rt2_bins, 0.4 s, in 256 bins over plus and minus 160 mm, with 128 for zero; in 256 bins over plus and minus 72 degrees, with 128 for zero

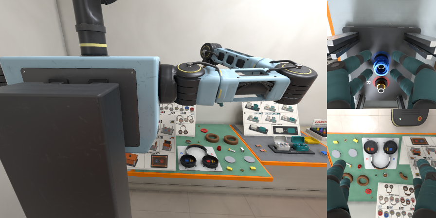R 332 -360 380, 0 0 -100, 0 100 0, 112, tips 19 -66 131, 19 66 131, -19 66 131, -19 -66 131. L 384 346 34, 0 5 -100, 100 -1 0, 32, tips 18 24 131, 19 -24 131, -19 -24 131, -19 24 131. Base. Camera -338 -184 590, 94 3 -35, 3 -100 0

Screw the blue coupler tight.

0 128 128 128 128 128 128 0 128 128 128 128 128 128 128 128 128 128 128 128 128 128 128 128 128 128 215 128 121 128 128 134 128 128 133 128 128 123 128 128 128 128
